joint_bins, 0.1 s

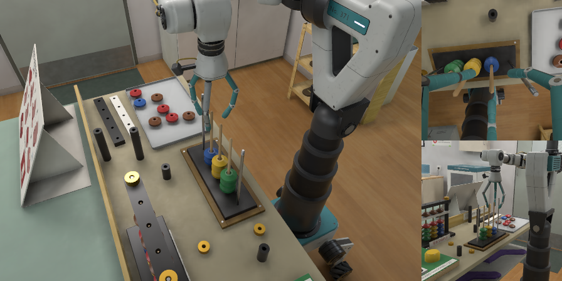R joints 88 47 -83 129 -89 96 27, 336 -112 204, -1 0 -100, -59 -81 1, 62, tips 0 -38 199, 32 19 200, -32 19 199. Torso joints 358. Base. Camera 607 465 765, -30 -63 -71, -91 42 0

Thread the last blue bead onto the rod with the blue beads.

130 137 132 126 133 132 118 91 128 128 128 128 128 128 128 128 128 128 128 128 128
